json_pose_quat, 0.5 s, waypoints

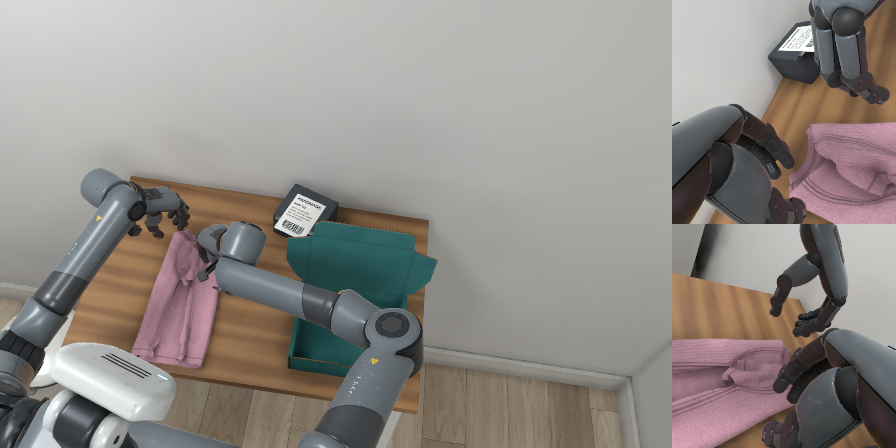R 582 106 105, 0 0 -100, 64 77 0, 29, tips 17 24 124, 26 69 125, 6 69 124, -15 70 121. L 646 236 96, -1 -1 -100, -82 58 0, 29, tips 16 -24 124, 26 -69 124, 6 -69 124, -15 -69 121. Base. Camera -120 -246 1323, 58 9 -81, 25 -97 8
{"right": {"position": [0.582, 0.106, 0.105], "rotation": [0.001, -0.341, -0.940, 0.000], "gripper": 0.029, "thumb": [0.017, 0.024, 0.124], "index": [0.026, 0.069, 0.125], "middle": [0.006, 0.069, 0.124], "ring": [-0.015, 0.070, 0.121]}, "left": {"position": [0.646, 0.236, 0.096], "rotation": [0.007, 0.460, -0.888, 0.002], "gripper": 0.029, "thumb": [0.016, -0.024, 0.124], "index": [0.026, -0.069, 0.124], "middle": [0.006, -0.069, 0.124], "ring": [-0.015, -0.069, 0.121]}, "base": [0.000, 0.000, 0.000]}

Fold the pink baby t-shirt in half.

{"right": {"position": [0.687, 0.131, 0.071], "rotation": [0.001, -0.535, -0.845, -0.002], "gripper": 0.028, "index": [0.025, 0.069, 0.125], "ring": [-0.014, 0.070, 0.121]}, "left": {"position": [0.669, 0.242, 0.071], "rotation": [0.004, 0.638, -0.770, -0.001], "thumb": [0.017, -0.024, 0.124], "index": [0.025, -0.070, 0.124], "ring": [-0.014, -0.069, 0.121]}}
